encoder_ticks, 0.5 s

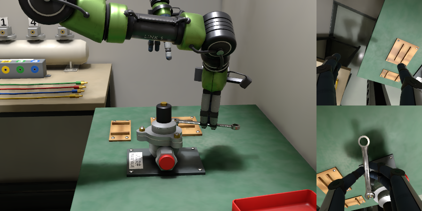R joints -8 14 68 40 -71 106, 548 -81 95, -6 3 -100, -28 -96 -1, 7, tips 0 -18 146, 12 7 144, -12 6 144. L joints 26 3 99 41 -106 90, 460 325 191, 0 -1 -100, 26 -97 1, 126, tips 0 75 145, 12 -73 147, -12 -74 147. Torso joints 815. Base. Camera 366 -1021 457, 6 95 -32, 100 -6 0
1956,2212,2818,2507,1240,3251,7,0,-18,146,12,7,144,-12,6,144,2342,2076,3175,2519,846,3067,126,0,75,145,12,-73,147,-12,-74,147,815,0,0,2048

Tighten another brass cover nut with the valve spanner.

1981,2117,2940,2444,1345,3461,0,0,8,134,12,-9,136,-12,-12,133,2341,2074,3179,2519,845,3067,126,0,75,145,12,-74,147,-12,-73,147,816,0,0,2048
